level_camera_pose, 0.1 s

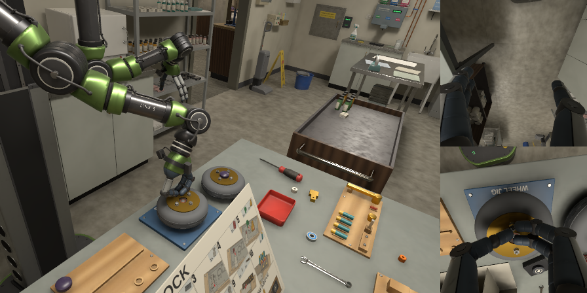R -61 569 662, 4 100 1, 57 -3 82, 0, tips 0 -9 128, 12 10 130, -12 6 129. L -161 455 1223, 9 99 10, -79 1 61, 126, tips 0 75 145, 12 -74 147, -12 -74 147. Base. Camera 648, 6 50 86, 99 -12 0
R485642416504600501557497582000t500500500i500500500m500500500 L460614556509599510421501561126t500500500i500500500m500500500 B500500500

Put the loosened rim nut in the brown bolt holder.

R485642416502600501520499598000t500503499i500497498
